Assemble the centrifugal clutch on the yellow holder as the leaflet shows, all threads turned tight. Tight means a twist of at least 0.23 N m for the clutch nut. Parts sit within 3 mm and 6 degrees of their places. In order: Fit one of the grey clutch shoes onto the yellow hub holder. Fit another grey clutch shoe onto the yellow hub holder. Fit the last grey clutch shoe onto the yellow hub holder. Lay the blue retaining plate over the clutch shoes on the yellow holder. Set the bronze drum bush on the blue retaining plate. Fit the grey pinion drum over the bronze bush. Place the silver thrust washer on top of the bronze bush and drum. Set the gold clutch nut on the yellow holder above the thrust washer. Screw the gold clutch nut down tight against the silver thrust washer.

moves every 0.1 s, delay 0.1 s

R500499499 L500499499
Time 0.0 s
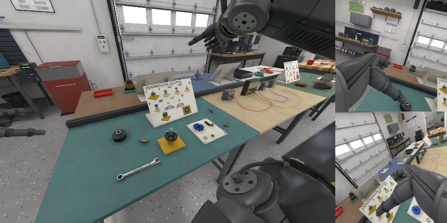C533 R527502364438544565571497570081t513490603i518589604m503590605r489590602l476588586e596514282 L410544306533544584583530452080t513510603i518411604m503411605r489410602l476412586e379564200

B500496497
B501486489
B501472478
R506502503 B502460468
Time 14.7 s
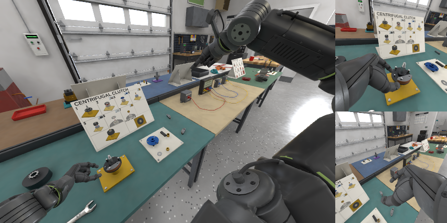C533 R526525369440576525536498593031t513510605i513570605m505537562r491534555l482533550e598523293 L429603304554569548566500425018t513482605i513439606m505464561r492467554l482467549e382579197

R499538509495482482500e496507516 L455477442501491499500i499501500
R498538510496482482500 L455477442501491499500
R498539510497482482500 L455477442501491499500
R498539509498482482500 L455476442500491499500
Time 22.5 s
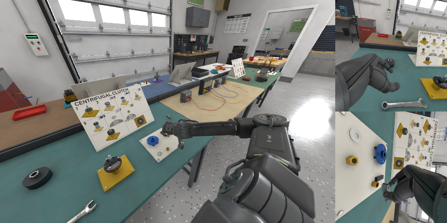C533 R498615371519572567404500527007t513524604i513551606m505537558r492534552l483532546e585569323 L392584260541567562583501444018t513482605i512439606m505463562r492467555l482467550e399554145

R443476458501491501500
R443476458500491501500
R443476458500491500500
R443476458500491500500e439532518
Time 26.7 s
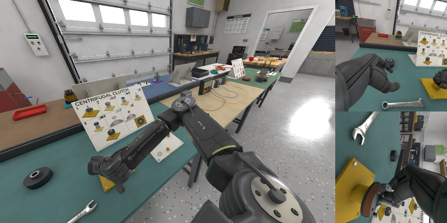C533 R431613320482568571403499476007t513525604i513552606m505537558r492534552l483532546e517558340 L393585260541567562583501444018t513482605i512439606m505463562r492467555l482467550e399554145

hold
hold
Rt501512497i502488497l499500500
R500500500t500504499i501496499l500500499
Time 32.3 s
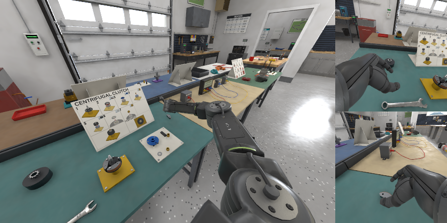C533 R503617433462573557584500555033t513508605i512571606m505537562r492534555l482533550e548564341 L393585260541567562583501444018t513482605i512439606m505463562r492467555l482467550e399554144

R503520503505511503500
R501511500503506501500
hold
hold
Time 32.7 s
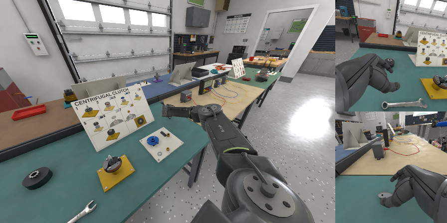C533 R504621434466570563588500547033t513508605i512571606m505537562r492534555l482533550e544567341 L393585260541567562583501444018t513482605i512439606m505463562r492467555l482467550e399554144

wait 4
R500499499
hold
hold
R501508499t499505500i500496500
R501516499
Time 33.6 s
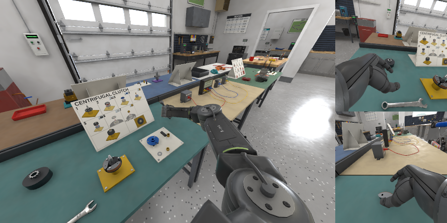C533 R504622434467570563588500547033t513508605i512570606m505537562r492534555l482533550e543567341 L393585260541567562583501444018t513482605i512439606m505463562r492467555l482467550e399554144

R501523500t500505500i500496500
R501523500t500504500i500495500
R501519500t500504500i500495500
R501513499t500504500i500494500
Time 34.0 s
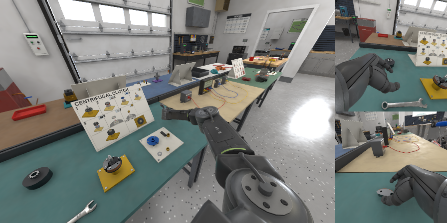C533 R504628434467570563588500547024t512514605i512564606m505537562r492534555l482533550e541571341 L393585260541567562583501444018t513482605i512439606m505463562r492467555l482467550e399554144

R501508499t500504500i500494500
R501504499t500504500i500493500 L501500499
Rt500504500i500493500
Rt500505500i500493500
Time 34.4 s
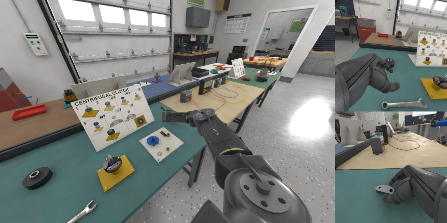C533 R504631434467570563588500547014t512520605i512556606m505537562r492534555l482533550e540572340 L393585260541567562583501444018t513482605i512439606m505463562r492467555l482467550e399554144

Rt500505500i501493500
Rt500505500i501493500
Rt500503499i501495498
Rt501508497i502490496m500500499r500500499l500500499
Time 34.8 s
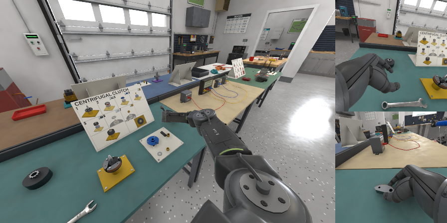C533 R504631434467570563588500547010t513522605i513552607m505537562r492534555l482533550e540572340 L393585260541567562583501444018t513482605i512439606m505463562r492467555l482467550e399554144

Rt501514495i502485494m500500497r500500497l500500498
Rt501516495l501500498
Rm500500497l501500498
Rt502515496i503485495m500500497r500500498l501501498
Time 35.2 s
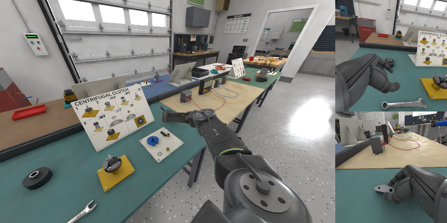C533 R504631434467570563588500547008t512523604i513551605m506537559r492534553l482533548e540572340 L393585260541567562583501444018t513482605i512439606m505463562r492467555l482467550e399554144

Rr500500498l501499498
hold
hold
Ri501485494
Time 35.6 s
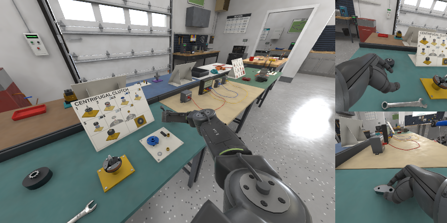C533 R504631434467570563588500547008t512523604i515551606m506537557r492533551l483532546e540572340 L393585260541567562583501444018t513482605i512439606m505463562r492467555l482467550e399554144

hold
hold
hold
hold
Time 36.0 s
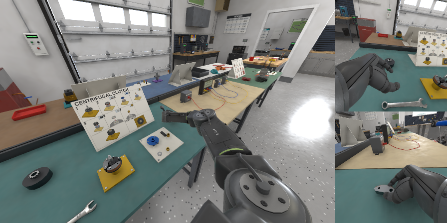C533 R504631434467570563588500547008t512523604i513550606m506537557r492533551l483532546e540572340 L393585260541567562583501444018t513482605i512439606m505463562r492467555l482467550e399554144

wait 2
R501489499
R501478499
R501462499
R501451499e515476502
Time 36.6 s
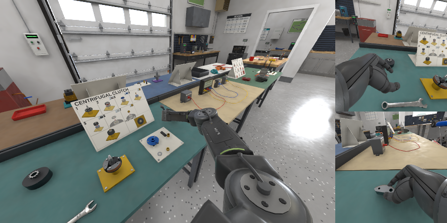C533 R504626434467570563588500547008t512523604i513550606m506537557r492533551l483532546e542570341 L393585260541567562583501444018t513482605i512439606m505463562r492467555l482467550e399554144

R500443499e514472502
R501439499
R501438499
R501441499
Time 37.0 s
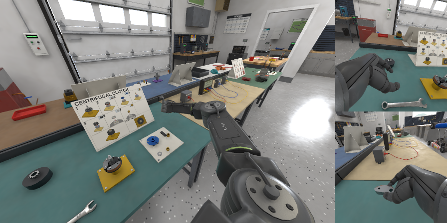C533 R504609434467570563588500547008t512523604i513550606m506537557r492533551l483532546e547561341 L393585260541567562583501444018t513482605i512439606m505463562r492467555l482467550e399554144

R501449499
R500459499
R500474499
hold
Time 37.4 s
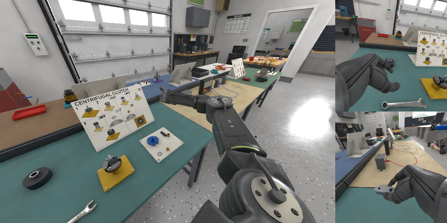C533 R504595434466570563588500547008t512523604i513550606m506537557r492533551l483532546e549557341 L393585260541567562583501444018t513482605i512439606m505463562r492467555l482467550e399554144

hold
hold
hold
B500501499
B499507492
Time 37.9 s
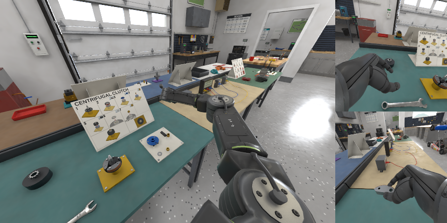C533 R504594434467570563588500547008t512523604i513550606m506537557r492533551l483532546e549556341 L393585260541567562583501444018t513482605i512439606m505463562r492467555l482467550e399554144

B496519480
B494534465
B493546453
B492555444
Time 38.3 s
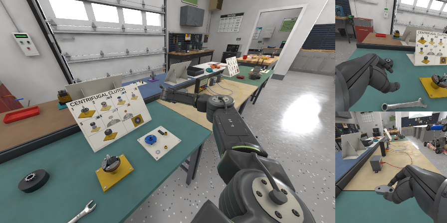C533 R503594434466570563588500547008t512523604i513550606m506537557r492533551l483532546e549556336 L392584259541567562583501444018t513482605i512439606m505463562r492467555l482467550e395553142

B492560439
B492562436
B492559439
B492553445
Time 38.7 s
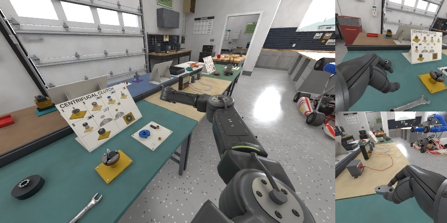C533 R504594434467570563588500547008t512523604i513550606m506537557r492533551l483532546e550556338 L393585260541567562583500444018t513482605i512439606m505463562r492467555l482467550e395554145

B493544455
B495532467
B497517482
hold
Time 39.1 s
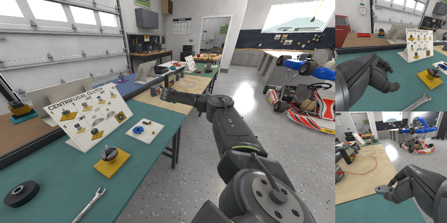C533 R504593435467570564588500547008t512523604i513550606m506537557r492533551l483532546e550557342 L393585261541566562583500444018t513482605i512439606m505463562r492467555l482467550e400554146

hold
hold
hold
hold
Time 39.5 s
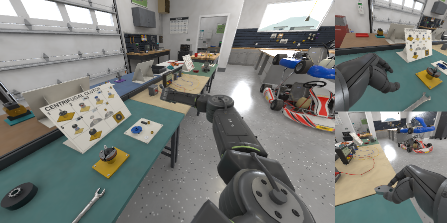C533 R504594434466570563588500547008t512523604i513550606m506537557r492533551l483532546e549556340 L393585260541567562583501444018t513482605i512439606m505463562r492467555l482467550e399554144

hold
hold
hold
hold
